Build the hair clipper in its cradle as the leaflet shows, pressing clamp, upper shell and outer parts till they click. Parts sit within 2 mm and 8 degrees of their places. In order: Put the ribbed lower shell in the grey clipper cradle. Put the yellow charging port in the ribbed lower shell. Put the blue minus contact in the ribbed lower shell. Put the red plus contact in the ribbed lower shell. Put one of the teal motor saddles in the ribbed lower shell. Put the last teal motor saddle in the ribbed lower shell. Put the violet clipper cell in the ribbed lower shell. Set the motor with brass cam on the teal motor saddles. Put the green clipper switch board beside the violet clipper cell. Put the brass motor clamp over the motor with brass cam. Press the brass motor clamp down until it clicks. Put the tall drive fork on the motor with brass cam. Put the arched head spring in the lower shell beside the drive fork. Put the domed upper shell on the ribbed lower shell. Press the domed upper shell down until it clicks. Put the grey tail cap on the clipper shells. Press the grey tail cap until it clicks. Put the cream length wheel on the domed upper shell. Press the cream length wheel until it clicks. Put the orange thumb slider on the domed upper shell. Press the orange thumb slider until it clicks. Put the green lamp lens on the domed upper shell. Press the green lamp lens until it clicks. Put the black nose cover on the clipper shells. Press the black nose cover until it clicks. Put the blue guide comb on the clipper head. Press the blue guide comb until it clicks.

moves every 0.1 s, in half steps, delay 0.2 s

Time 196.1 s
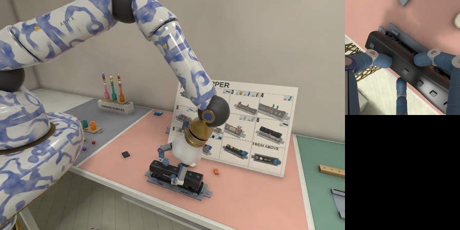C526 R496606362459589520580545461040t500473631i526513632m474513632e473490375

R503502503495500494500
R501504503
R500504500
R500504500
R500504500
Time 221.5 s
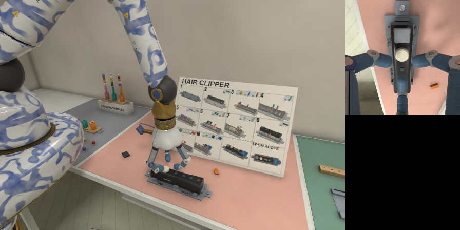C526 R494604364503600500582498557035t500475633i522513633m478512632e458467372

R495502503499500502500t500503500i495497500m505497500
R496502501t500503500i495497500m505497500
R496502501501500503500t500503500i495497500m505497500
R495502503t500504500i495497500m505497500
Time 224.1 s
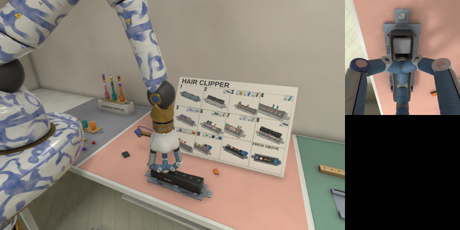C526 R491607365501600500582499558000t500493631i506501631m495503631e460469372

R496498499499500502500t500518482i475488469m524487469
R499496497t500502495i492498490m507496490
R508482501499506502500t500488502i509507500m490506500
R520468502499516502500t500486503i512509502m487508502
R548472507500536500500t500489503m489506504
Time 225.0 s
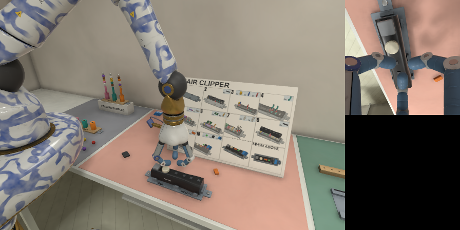C526 R501601366499600500593501536023t500480633i517510632m484509632e459470377

R599512513501570498500
R587522511501560498500
R571530508501550498500
R544534506501532498500
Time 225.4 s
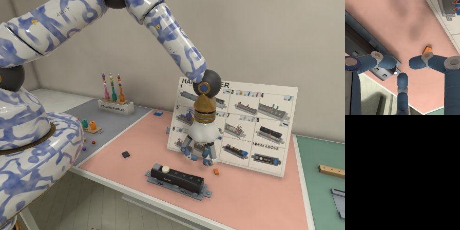C526 R522602369499600500599501483024t500480633i517510632m483510633e466484385

R520534502501516498500
R508522501
hold
hold
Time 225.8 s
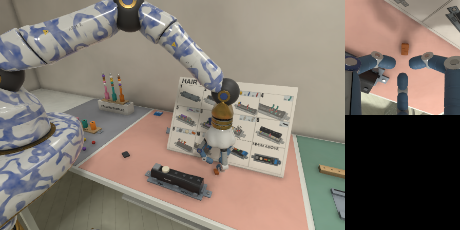C526 R533608370499600500591501459024t500480633i517510632m483510633e472496386

hold
R501516498499502497500t500501500
R503530499
R502534501
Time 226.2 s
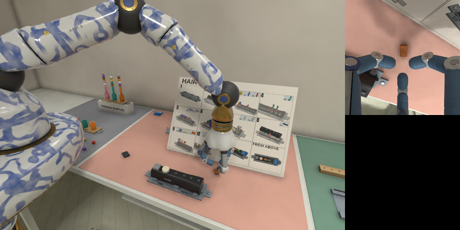C526 R533610370499600500591501458024t500480633i517510632m483510633e472497386

R500528500
R498522499
R500514500
hold
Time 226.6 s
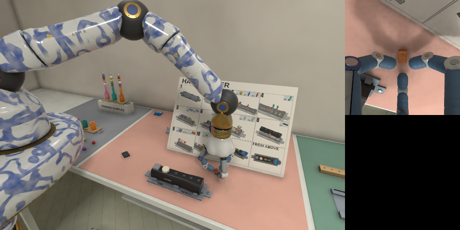C526 R534616370500600500590500457023t500480633i517510632m483510633e473501385

R500502500
hold
hold
Rt500503500i498499500m502498500
Rt500505500i496498500m504497500
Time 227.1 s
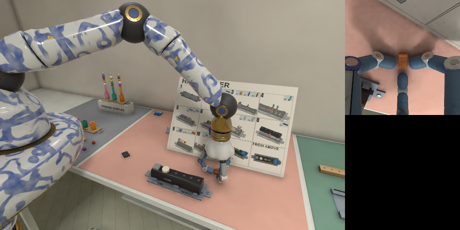C526 R534618370500600500590500457023t500480633i517510632m483510633e474502385

Rt500505500
Rt500500499i499499499m501499499
Rt500502498i496498498m504498498
Rt500503498i496497497m504498497
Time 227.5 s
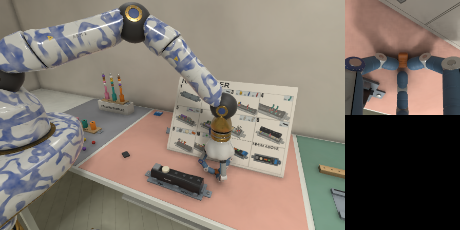C526 R534618370500600500590500457016t500485633i514509633m486508633e474502385

R500498500
R500494500
R498486499i497496498
R494468498500496500500
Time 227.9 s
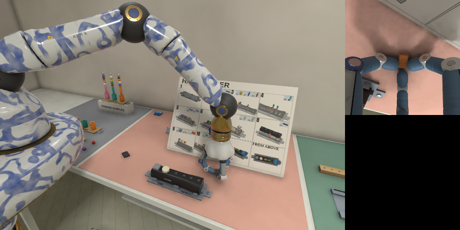C526 R534618370500600500590500457013t500485632i513509632m490506630e474502385

R485450495500486500500
R464436487500466500500e473432498
R442430477500448500500
R427448473499434502500
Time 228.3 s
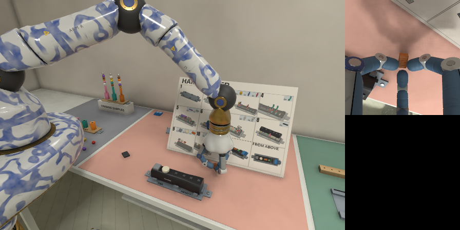C526 R531610369501600500593499464012t500485632i513509632m490506630e472496385

R421474473499428502500
R421492477497426501500
R423500480497428501500
R433504481499438502500
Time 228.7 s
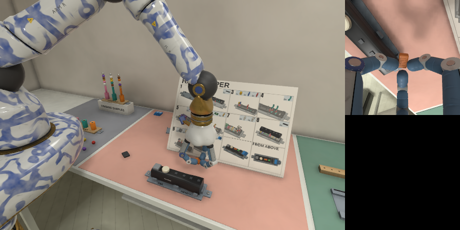C526 R516601364501600501599499513012t500485632i513509632m490506630e464479380

R447508483499450502500
R465518491499466502500i498495498
R480526496499482502500
R492518498
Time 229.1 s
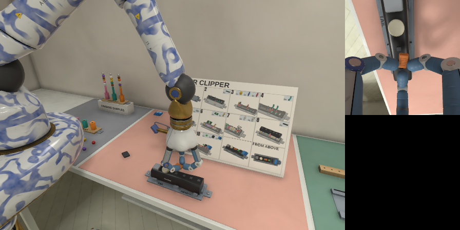C526 R503602360501600500585499553012t500485632i513509632m490506630e461470372

hold
R500500500500500500500
hold
R500500500500498500500
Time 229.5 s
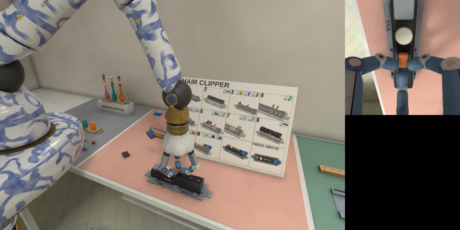C526 R501606360500600500582500557012t500485633i513509632m490506630e462472371

R501500503501492504500
R503502503500488506500
R504504501499490504500
R500506500
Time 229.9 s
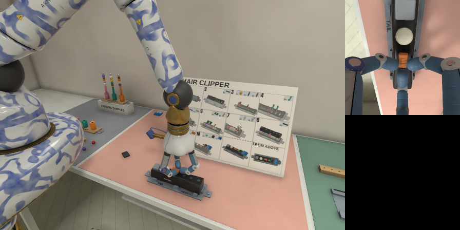C526 R501606360499600500580501560012t500485633i513509632m490506630e463472371

R500504500
R500504500
R500504500
R500506500
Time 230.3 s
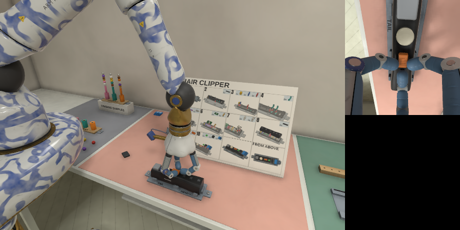C526 R501607360497600500578502562012t500485633i513509632m490506630e464473371

hold
hold
hold
hold
